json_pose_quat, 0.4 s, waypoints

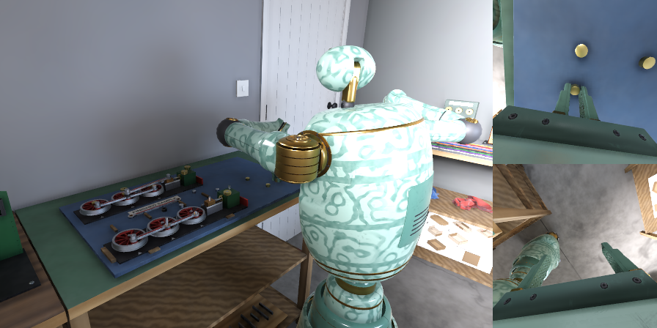R 169 -530 132, 2 -2 -100, -27 -96 1, 98. L 430 -102 27, 0 0 -100, 100 6 0, 17. Base. Camera -324 817 508, 67 -66 -33, -70 -72 1
{"right": {"position": [0.169, -0.530, 0.132], "rotation": [0.008, 0.991, -0.135, 0.009], "gripper": 0.098}, "left": {"position": [0.430, -0.102, 0.027], "rotation": [0.000, 0.684, 0.729, -0.001], "gripper": 0.017}, "base": [0.000, 0.000, 0.000]}

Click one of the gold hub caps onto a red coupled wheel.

{"left": {"position": [0.430, -0.101, 0.034], "rotation": [0.001, 0.684, 0.729, 0.001], "gripper": 0.000}}
